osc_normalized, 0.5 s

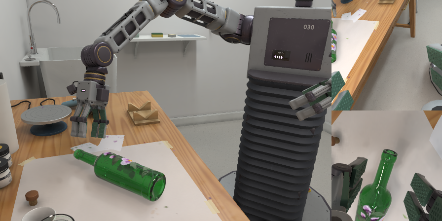R 779 -463 104, 41 14 -90, -91 6 -40, 68. L 581 75 228, -11 -75 -65, -99 16 -3, 112. Camera 1340 94 469, -82 -44 -36, -48 88 1

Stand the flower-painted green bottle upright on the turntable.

[0.000, 0.000, 0.000, 0.000, 0.000, 0.000, -0.21, 0.004, -0.001, -0.287, 0.000, 0.000, 0.000, -1.00]
